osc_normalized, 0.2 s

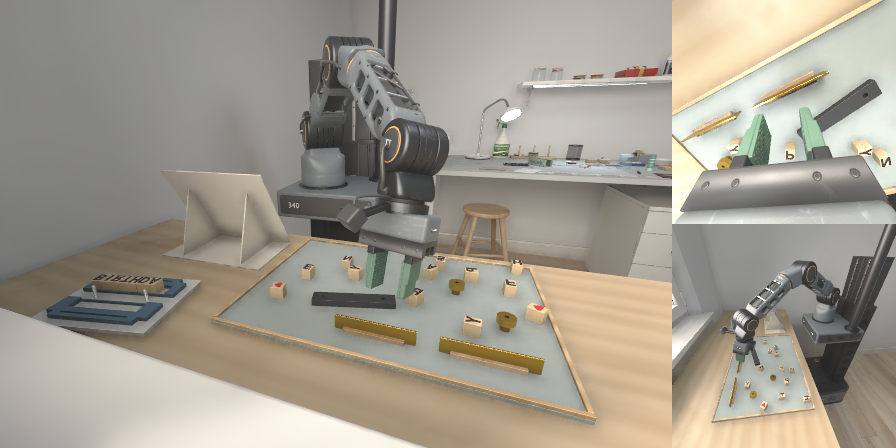R 593 304 82, 22 -8 -97, -31 -95 0, 38. Base. Camera 996 362 312, -89 -31 -33, -32 95 -1

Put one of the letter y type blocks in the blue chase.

[-0.028, 0.316, -0.003, -0.008, -0.030, 0.121, 0.19, 0.000, 0.000, 0.000]
